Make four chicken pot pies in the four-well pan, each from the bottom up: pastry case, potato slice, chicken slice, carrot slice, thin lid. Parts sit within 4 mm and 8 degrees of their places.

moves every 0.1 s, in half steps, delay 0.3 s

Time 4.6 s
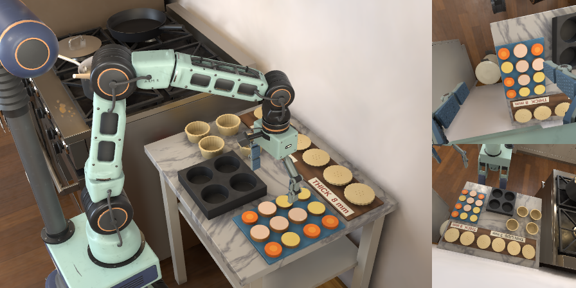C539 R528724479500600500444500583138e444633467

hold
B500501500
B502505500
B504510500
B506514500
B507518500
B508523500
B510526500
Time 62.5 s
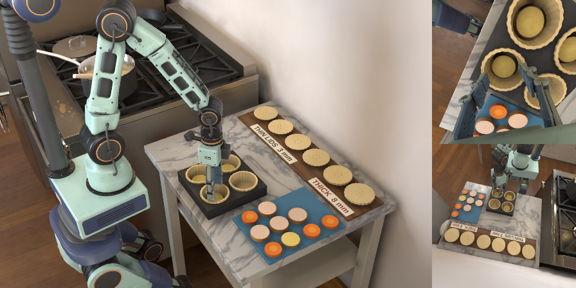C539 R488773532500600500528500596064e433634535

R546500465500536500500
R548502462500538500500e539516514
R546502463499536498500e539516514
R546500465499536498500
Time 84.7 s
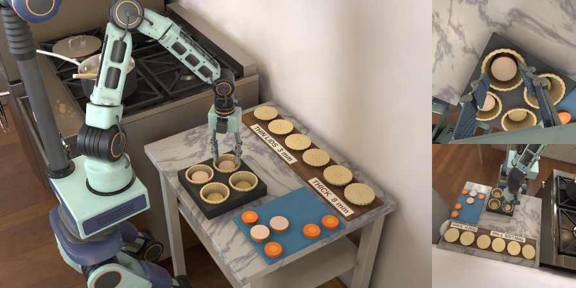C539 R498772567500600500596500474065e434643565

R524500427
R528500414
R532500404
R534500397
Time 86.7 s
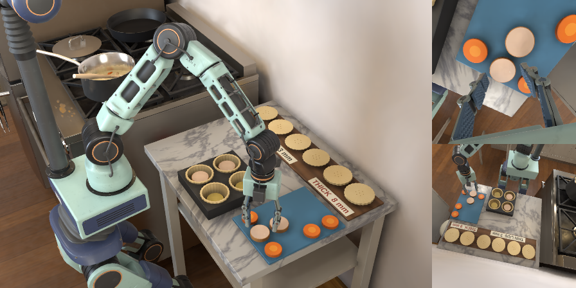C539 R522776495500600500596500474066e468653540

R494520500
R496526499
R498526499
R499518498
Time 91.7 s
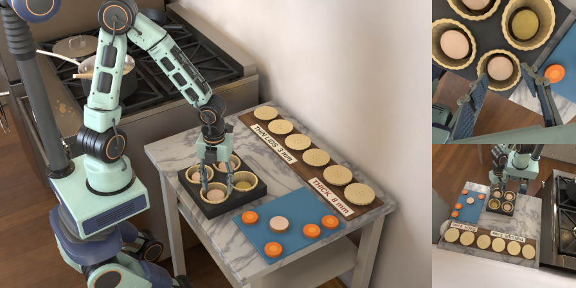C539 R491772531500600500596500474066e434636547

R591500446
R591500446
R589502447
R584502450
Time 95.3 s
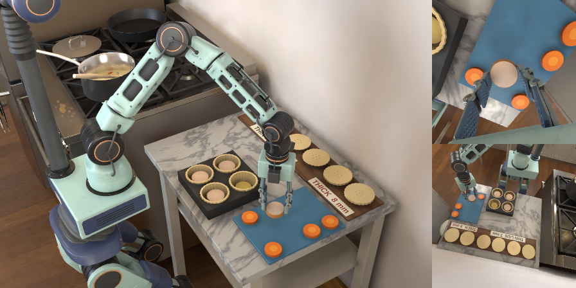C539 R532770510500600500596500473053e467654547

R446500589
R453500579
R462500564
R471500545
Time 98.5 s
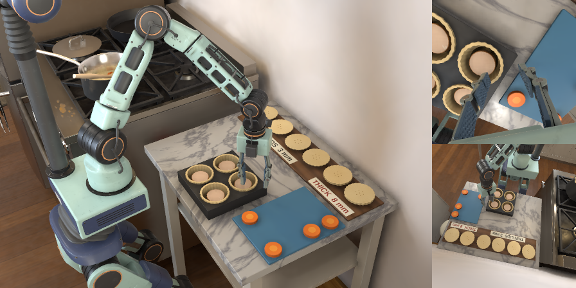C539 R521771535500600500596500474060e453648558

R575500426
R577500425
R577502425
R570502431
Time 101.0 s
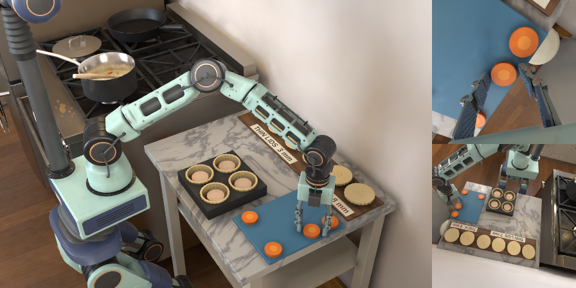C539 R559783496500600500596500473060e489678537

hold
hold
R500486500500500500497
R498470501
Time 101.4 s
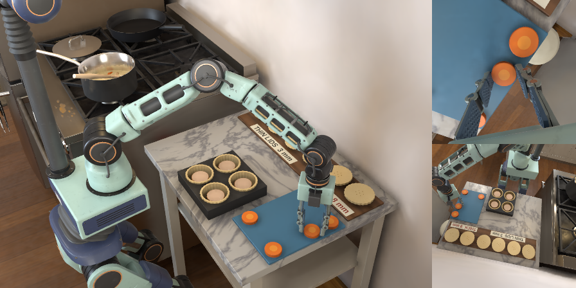C539 R559783496500600500596500473047e489678537

R495452504
R488444509
R472456520
R455474531
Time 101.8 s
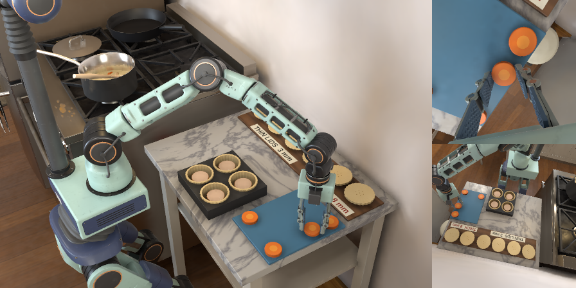C539 R559780496500600500596500473046e489676537

R435488544
R421496553
R414500558
R411500561
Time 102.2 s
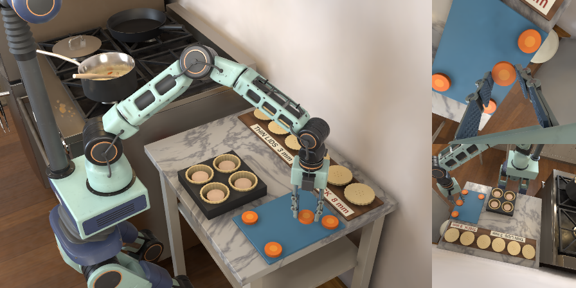C539 R553770501500600500596499473046e482668541

R409500562
R411498561
R413498561
R411500561
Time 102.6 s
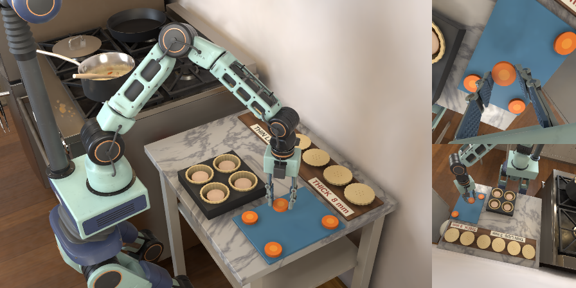C539 R535770513501600500596499473046e468655549

R411500561
R412500559e429468505
R411500561
R412500563
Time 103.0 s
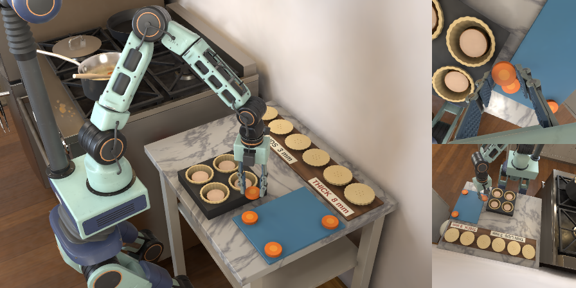C539 R515770527501600500596499474046e451645553

R411498561
R414498558
R423500552
R437500544
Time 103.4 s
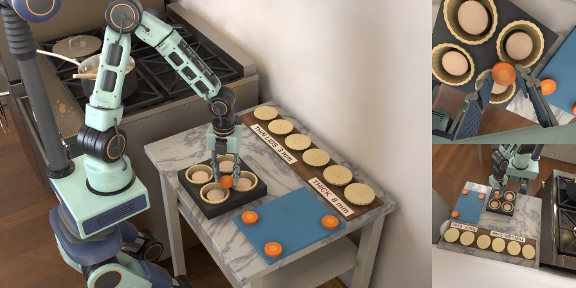C539 R495770541501600499596499474046e434638551

R458500530
R474500518
R488498508
R497498503502500501500
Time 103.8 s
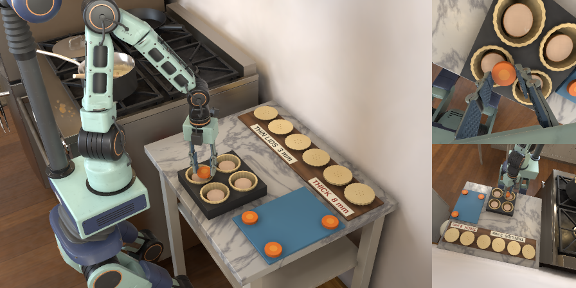C539 R478770552501600499596499474046e422633543

hold
hold
R501510502
R502522506
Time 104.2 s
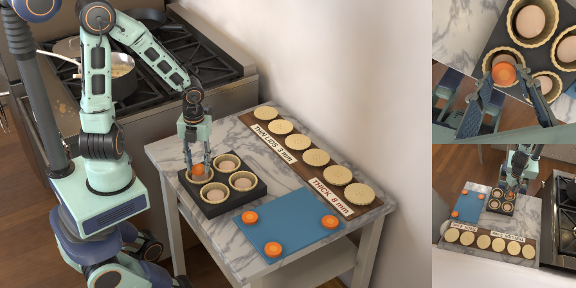C539 R475770554500600500596500474046e420633540

R502528506
R502524501
R501518498
R500510500499500498504
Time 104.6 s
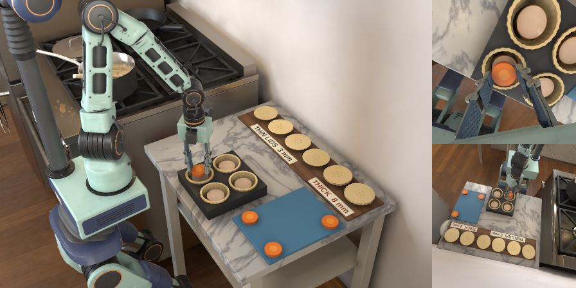C539 R475772555500600500596500474046e422634544

R500504500
R500502500500500500500
hold
hold
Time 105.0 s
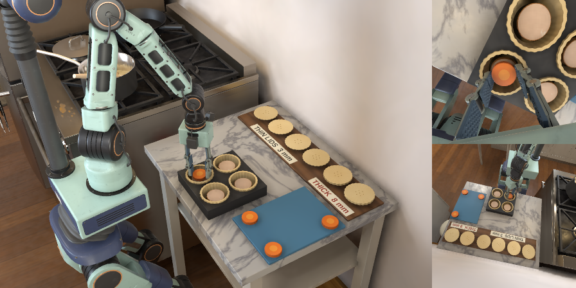C539 R475777555500600500596500474046e424635550

hold
hold
hold
R500486500
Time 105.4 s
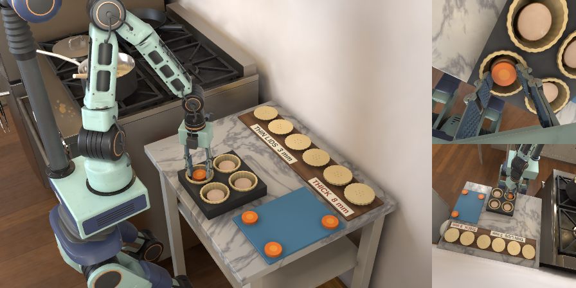C539 R475777555500600500596500474050e424635550

R500474500500500500508
R502474499
R507480496
R522488488
R538496481
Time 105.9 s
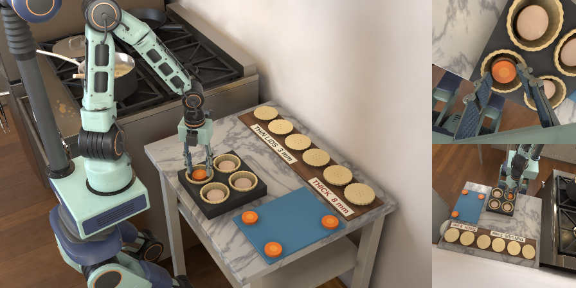C539 R475773555500600500596500474056e422634547

R561500471
R578502460
R589502455
R597500453
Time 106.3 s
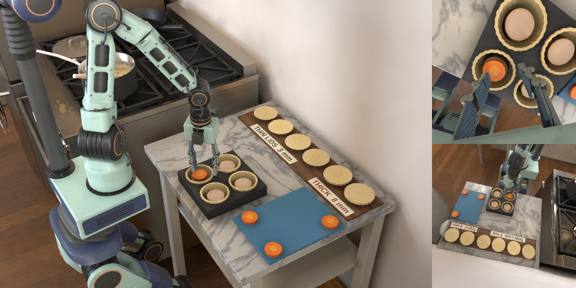C539 R482771552500600500596500474058e423634546

R597500451
R597500451
R597500451
R597500453
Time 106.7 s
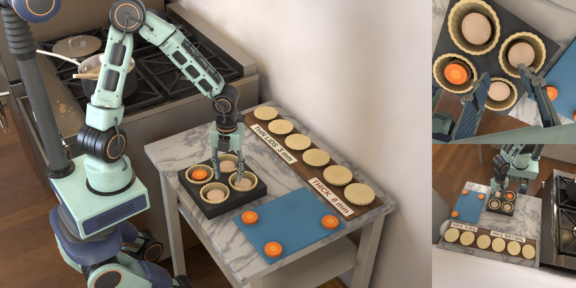C539 R502771542499600500596501474058e437640555

R595502453
R597500451
R595500453
R597500453
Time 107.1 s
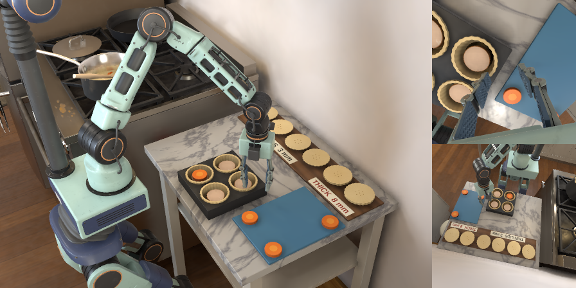C539 R526771530499600500596501473058e459651556

R599500452
R597500451
R595502452
R594502456
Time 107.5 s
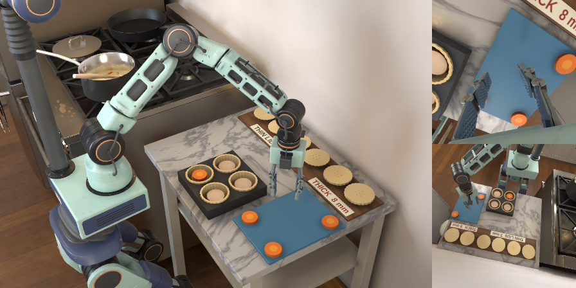C539 R545771521499600500596501473058e471660553

R583510461
R570518467
R548522479
R528518488
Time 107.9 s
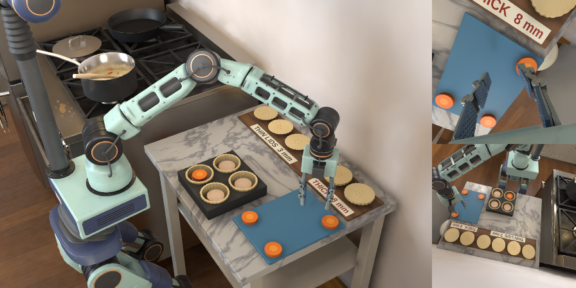C539 R565771511499600500596501473058e486674543

R513510494
hold
hold
hold
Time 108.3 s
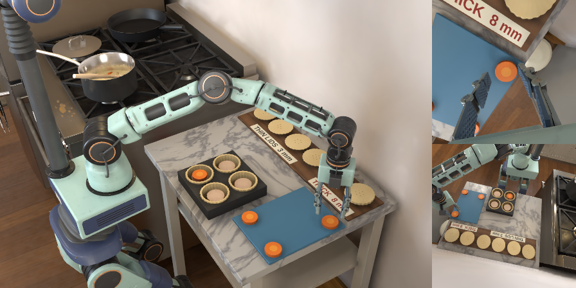C539 R574776506499600500596501473058e494686536

hold
R501510496
R500522492
R498528492
R499526496
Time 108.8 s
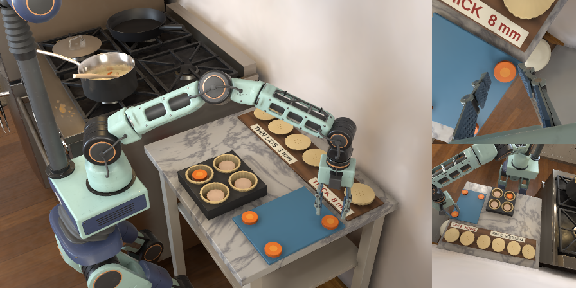C539 R574776506500600500596500473058e494686536

R499518498
R499512498
hold
hold
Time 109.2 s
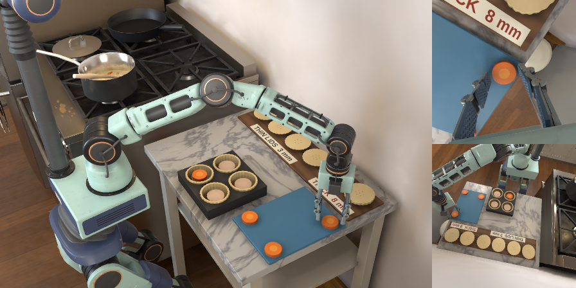C539 R574782505500600500596500473058e495689535

R500500500500500500486
hold
hold
hold
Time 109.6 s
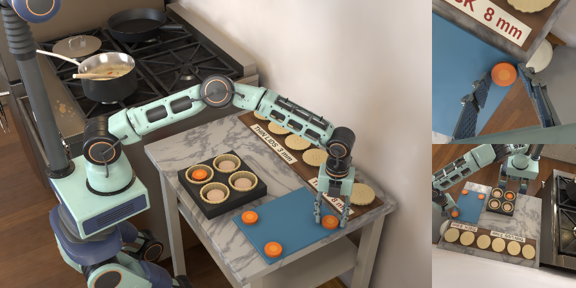C539 R574783505500600500596500473058e495689535

hold
hold
R500486500500500500497
R500472500e497492505
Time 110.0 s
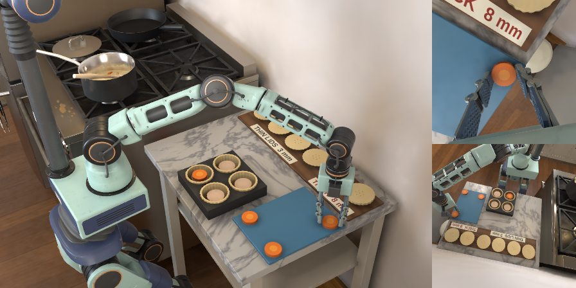C539 R574783505500600500596500473047e495689535

R497452503
R489444511
R473456522
R458474534
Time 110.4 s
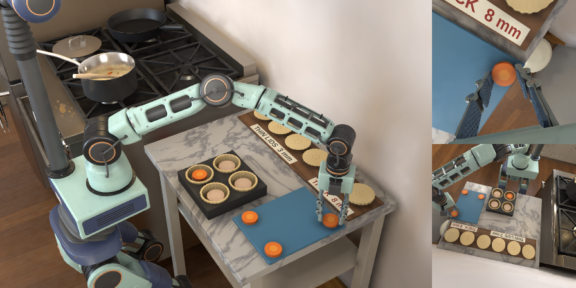C539 R574780504500600500596500473046e495688535

R441488549
R427494559
R420498565
R415500569
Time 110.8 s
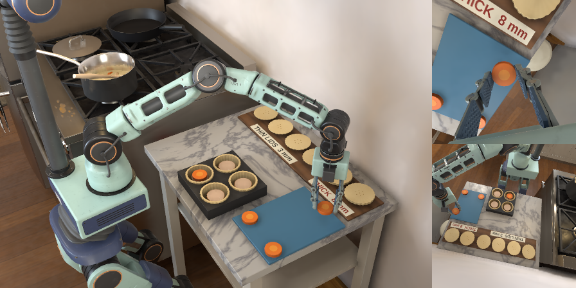C539 R569771509501600500596499473046e489678541

R415500569
R416500566e437458544
R415500569
R417500570
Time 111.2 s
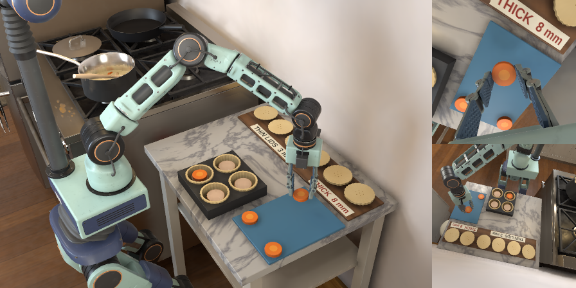C539 R551770523501600500596499473046e476664552

R417498568
R417500568
R415500569
R417500568
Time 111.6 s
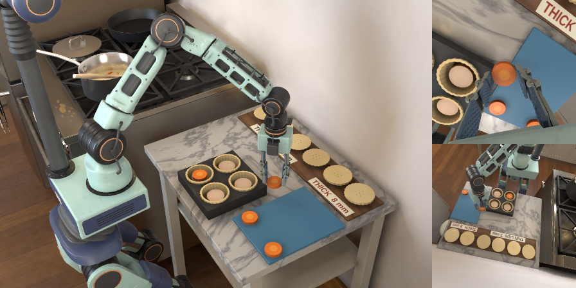C539 R533770538501600500596499473046e460654561

R420500565
R424500562
R436498553
R449498541
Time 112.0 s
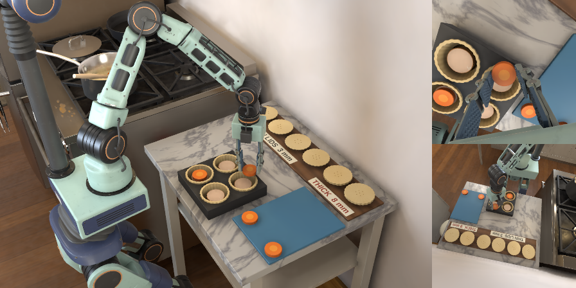C539 R514770553501600500596499473046e445646564

R469500525
R485500512
R493500506
hold
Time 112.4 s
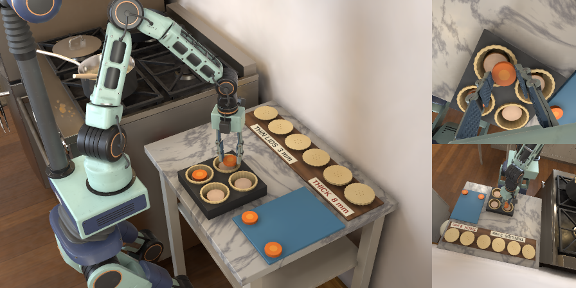C539 R500770565501600500596499473046e433642563

hold
hold
R502512501
R504522505
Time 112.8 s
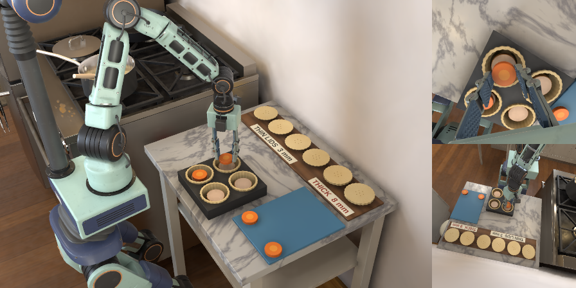C539 R497770567500600500596500474046e432642563

R504526505
R501522502
R500518500
R500510500500500500504
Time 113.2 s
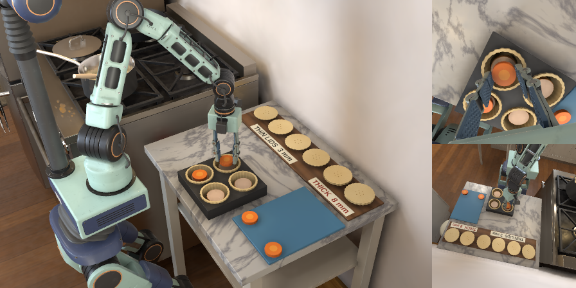C539 R498773568500600500596500473046e433643565

R500504500
hold
hold
hold
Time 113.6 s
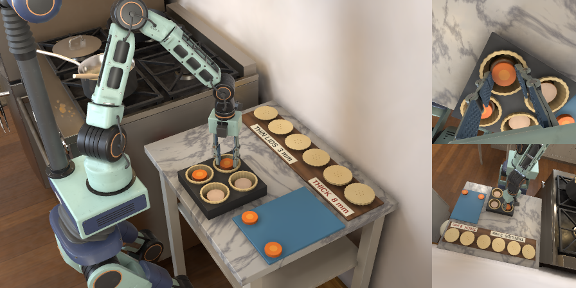C539 R498776568500600500596500474048e436645567

hold
R500488500
R500476500500500500508
R500474494
R505480486
R511490470
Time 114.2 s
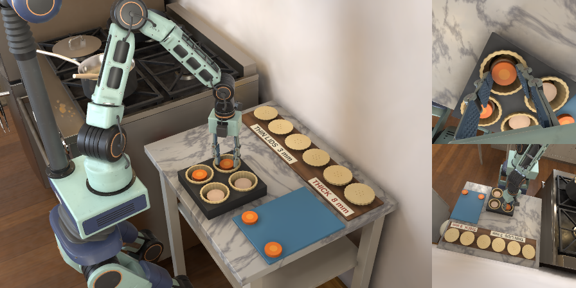C539 R498775568500600500596500474050e435644567

R515498450
R521500426
R525500410
R529500401
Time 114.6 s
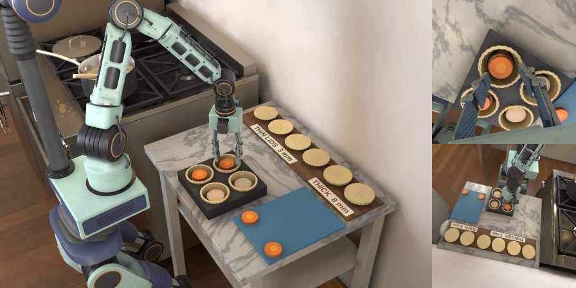C539 R499771564500600500596500474058e434642563

R531500400
R532500398
R530500398
R528500403
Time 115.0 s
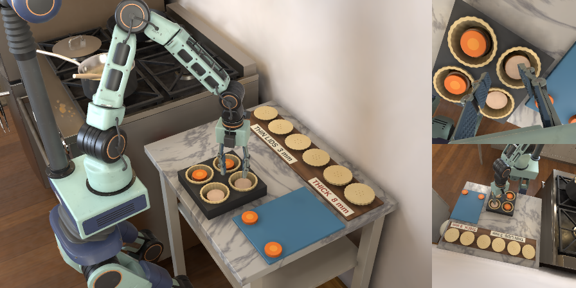C539 R504771546500600500596500474058e441642558

R527502410
R520510430
R514520451
R509522473
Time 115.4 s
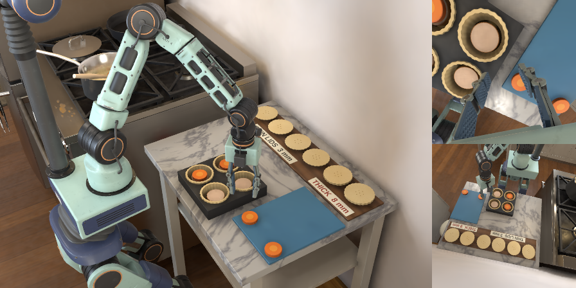C539 R511771523500600500596500474058e451644551

R506520490
R501512498
hold
hold
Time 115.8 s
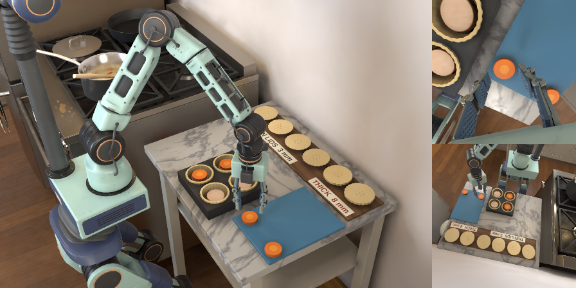C539 R515775512500600500596500474058e459648547

hold
R496510501
R494522502
R496528501
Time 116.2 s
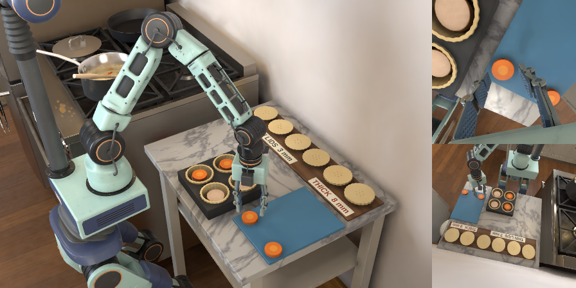C539 R515776511500600500596500474058e460648547

R500526500
R500518500
R500510500
R500504500
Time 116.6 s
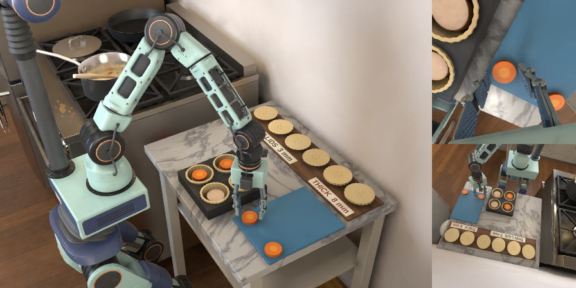C539 R514781512500600500596500474058e462650547

hold
hold
R500500500500500500486
hold
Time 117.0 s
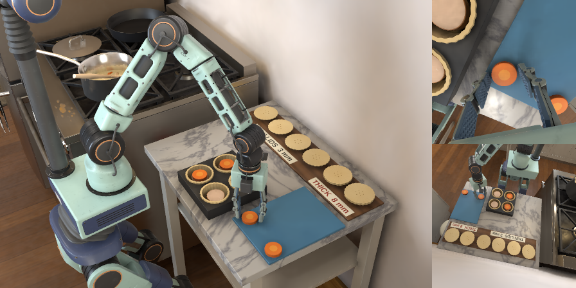C539 R514783512500600500596500474058e463651547

hold
hold
hold
hold
R500500500500500500497
